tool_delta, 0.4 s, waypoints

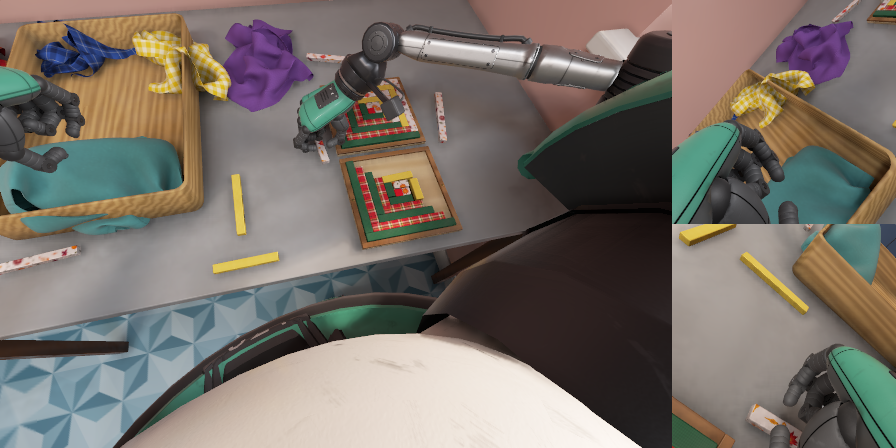R -3 473 369, 2 100 0, -96 2 -28, 9, tips 18 30 106, 18 64 108, 7 43 74, -10 40 66, -21 39 60. L -327 318 235, 0 100 1, -12 1 -99, 9, tips 18 -29 107, 18 -64 108, 7 -43 74, -10 -41 66, -21 -39 60. Base. Head -27 61. Camera 492, 5 92 39, 100 -6 0

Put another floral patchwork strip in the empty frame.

R510510507500543495501t500500500i500500500m500500500r500500500l500500500 L500500500500500500501i500500500m500500500r500500499l500500500 B500500500
